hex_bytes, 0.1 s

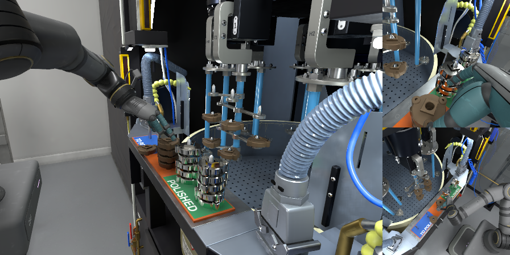R -70 193 594, 43 84 33, 61 0 -79, 56, tips 13 -7 104, 13 86 105, 6 36 62. Base. Camera 1163, 0 29 96, 100 -1 0

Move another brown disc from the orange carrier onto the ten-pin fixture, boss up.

80380787D8008008005BF7FF8357FB8067BF801800800800800800800
